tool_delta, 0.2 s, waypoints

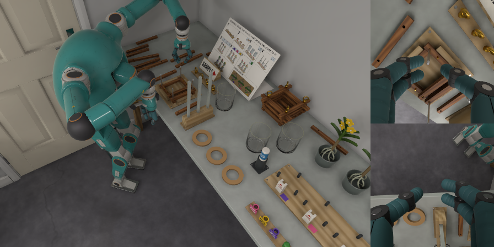R -145 973 814, -1 100 -1, -53 0 85, 25, tips 0 -22 146, 12 21 147, -12 20 146. L -9 1026 1291, 0 100 0, 97 0 -25, 23, tips 0 20 146, 12 -19 147, -12 -19 147. Base. Camera 1178, 1 78 63, 100 -1 0

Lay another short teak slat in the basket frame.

R500500500500500500499t500501500i500500500m500500500 L545492505500500465499t500500500i500500500m500500500 B500500500
